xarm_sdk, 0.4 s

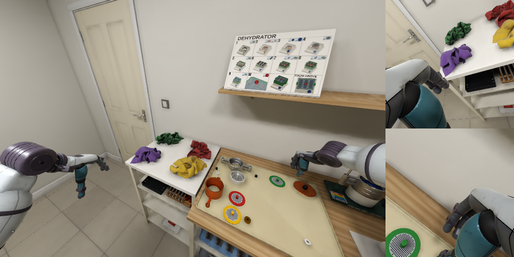R 809 -428 127, 4 -1 -100, 99 -10 4, 32, tips 21 31 153, 34 83 154, 9 82 154. L 418 552 211, 0 1 -100, -98 -18 0, 119, tips 21 14 152, 30 -130 154, 6 -130 154. Base. Camera 135 23 684, 86 22 -47, 25 -97 0
right.set_servo_cartesian([808.6, -427.7, 127.3, 177.8, 0.3, 84.4])
right.set_gripper_position(226)
right.move_thumb(21.4, 30.9, 153.5)
right.move_index(33.8, 83.3, 154.4)
right.move_middle(8.9, 82.5, 154.5)
left.set_servo_cartesian([418.1, 551.7, 210.8, 180.0, 0.3, -79.8])
left.set_gripper_position(850)
left.move_thumb(21.4, 13.5, 151.9)
left.move_index(29.9, -129.6, 153.6)
left.move_middle(5.8, -130.1, 154.5)
base.move(0.0, 0.0, 0.0)

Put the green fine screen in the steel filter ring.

right.set_servo_cartesian([812.4, -379.8, 100.7, 178.1, 0.2, 84.2])
right.set_gripper_position(181)
right.move_thumb(21.5, 35.0, 152.8)
right.move_index(33.4, 82.5, 154.5)
right.move_middle(8.9, 80.6, 154.0)
left.set_servo_cartesian([418.2, 551.4, 211.5, 180.1, 0.2, -79.8])
